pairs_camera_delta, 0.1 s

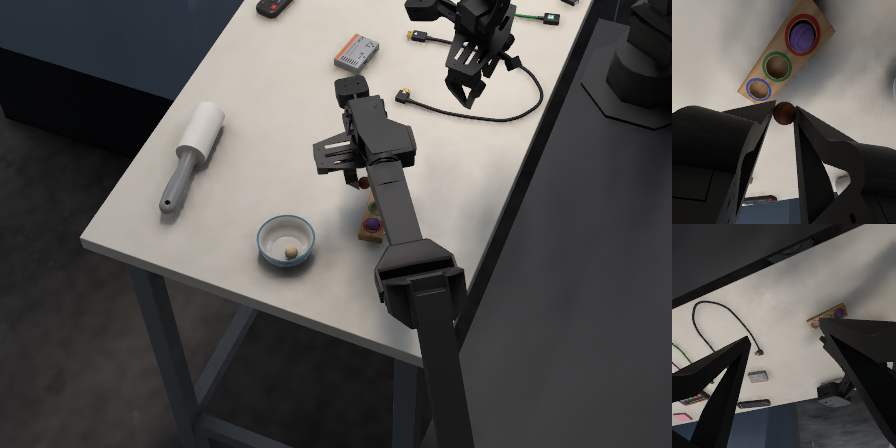R 200 -198 1606, 0 57 82, -48 72 -51, 66. L 44 -68 1742, 1 43 90, -98 20 -8, 18. Camera 1415, -3 -60 -80

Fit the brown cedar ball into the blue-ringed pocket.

R: position x=+0 y=+0 z=+0 rotation rx=+0.0 ry=-0.1 rz=+0.0 | L: position x=+22 y=-7 z=+14 rotation rx=+2.0 ry=+0.9 rz=+2.7 grip=-5
